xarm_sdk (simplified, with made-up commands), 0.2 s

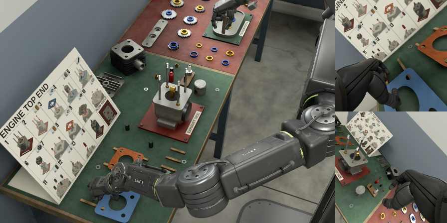R 450 -296 1073, 0 0 -100, 97 25 0, 15, tips 13 19 105, 13 59 105, 5 36 62, -9 34 55, -18 33 50. L 603 346 826, 0 0 -100, -100 -3 0, 25, tips 13 -14 91, 13 -66 91, 5 -36 62, -8 -34 56, -18 -33 50. Base. Camera 170 928 1954, 25 -64 -73, -93 -37 1
right.set_servo_cartesian([449.7, -295.9, 1073.1, 180.0, -0.2, 104.3])
right.set_gripper_position(163)
right.move_thumb(12.9, 19.4, 104.7)
right.move_index(12.7, 58.6, 105.3)
right.move_middle(5.5, 36.2, 62.0)
right.move_ring(-8.5, 34.2, 55.0)
right.move_little(-18.2, 33.0, 50.0)
left.set_servo_cartesian([602.8, 345.7, 826.1, 179.8, 0.1, -88.5])
left.set_gripper_position(263)
left.move_thumb(13.0, -13.5, 90.8)
left.move_index(13.2, -65.8, 91.1)
left.move_middle(5.4, -36.2, 62.2)
left.move_ring(-8.3, -33.7, 55.7)
left.move_little(-17.8, -32.7, 50.1)
base.move(0.0, 0.0, 0.0)

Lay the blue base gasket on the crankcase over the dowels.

right.set_servo_cartesian([449.9, -295.9, 1073.0, 180.0, -0.2, 104.3])
right.set_gripper_position(162)
right.move_thumb(13.2, 19.1, 104.6)
right.move_index(12.5, 58.5, 105.3)
right.move_middle(5.5, 36.4, 61.8)
right.move_ring(-8.5, 34.3, 55.1)
right.move_little(-18.1, 33.0, 50.0)
left.set_servo_cartesian([603.1, 345.4, 804.3, 179.8, 0.2, -88.6])
left.move_thumb(13.1, -13.4, 90.8)
left.move_index(13.2, -66.4, 91.1)
left.move_middle(4.7, -36.2, 62.3)
left.move_ring(-8.4, -34.5, 55.7)
left.move_little(-17.2, -32.7, 50.1)
base.move(0.0, 0.1, 0.0)
